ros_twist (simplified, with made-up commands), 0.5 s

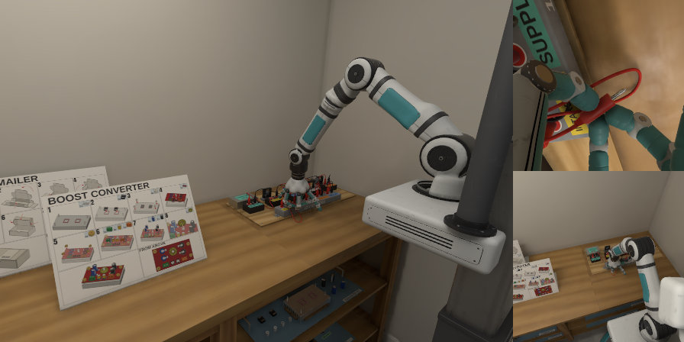R 620 -16 60, 8 -11 -99, -31 94 -13, 11, tips 0 -13 132, 102 -33 138, 8 11 133, -8 11 132, -102 -33 138. Base. Camera -201 865 570, 76 -59 -28, -61 -79 4

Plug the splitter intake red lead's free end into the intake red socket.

twist: {linear: {x: 0.148, y: 0.049, z: 0.139}, angular: {x: -0.01, y: -0.08, z: -0.79}}
gripper: {position: 0.009}
thumb: {thumb_x: 0.000, thumb_y: 0.000, thumb_z: 0.000}
index: {index_x: 0.000, index_y: 0.000, index_z: 0.000}
middle: {middle_x: 0.000, middle_y: 0.000, middle_z: 0.000}
ring: {ring_x: 0.000, ring_y: 0.000, ring_z: 0.000}
little: {little_x: 0.000, little_y: 0.000, little_z: 0.000}
cmd_vel: {linear: {x: 0.000, y: 0.000}, angular: {z: 0.000}}
